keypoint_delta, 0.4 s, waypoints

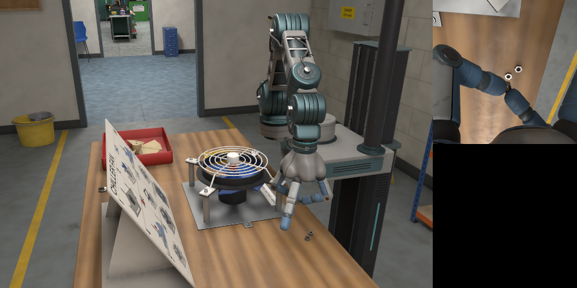R 208 521 838, 0 100 -1, 89 0 -45, 5, tips 0 -11 127, 131 0 131, 0 13 128, -130 0 132. Base. Camera 597, 0 38 92, 100 1 0

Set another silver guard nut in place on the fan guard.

R488402542502500496496500505t500502498i500500500m500496496r500500500 B500500500
